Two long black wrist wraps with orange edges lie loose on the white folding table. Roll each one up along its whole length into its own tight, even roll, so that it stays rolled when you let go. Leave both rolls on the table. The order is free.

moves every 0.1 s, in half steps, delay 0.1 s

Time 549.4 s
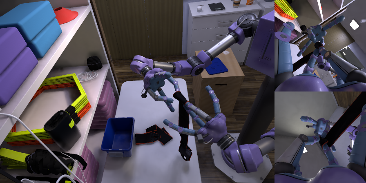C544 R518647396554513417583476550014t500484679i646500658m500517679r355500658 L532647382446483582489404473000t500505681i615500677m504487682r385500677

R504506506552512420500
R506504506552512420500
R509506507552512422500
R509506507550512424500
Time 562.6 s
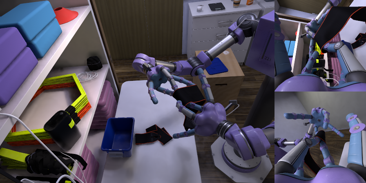C544 R521643399554508416476597493000t500489682i615500677m503506682r385500677 L527641381446519582571563532023t500522679i646500658m500479679r355500658

R500500500505500490500 L513492511448518584500
L515496509450518584500
L517500509450516582500
R500500500 L517502509446516582500
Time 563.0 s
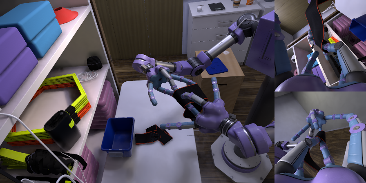C544 R521643399554507416482598496000t500489682i615500677m503506682r385500677 L530640383446516583520598494023t500522679i646500658m500479679r355500658

L515504511442516583500
L513508509438518583500
L513510509434520583500
L513512507438518577500
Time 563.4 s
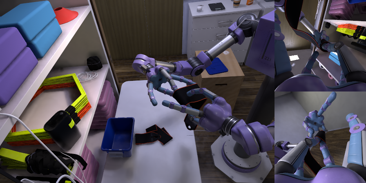C544 R521643399554507416482598496000t500489682i615500677m503506682r385500677 L533641385446517582459580457023t500522679i646500658m500479679r355500658

L508512503453516564500
L506510500469512545500
L502504500486506521500
hold
